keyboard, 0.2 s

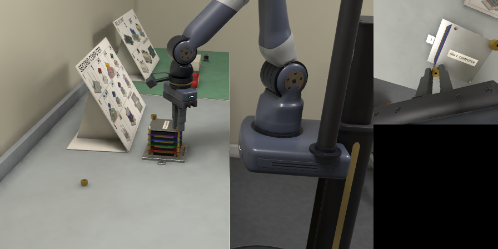R -3 496 1190, 0 100 0, -54 0 84, 15. Base. Camera 605, 2 38 92, 100 -4 0

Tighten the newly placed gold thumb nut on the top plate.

> f1 s1 x7
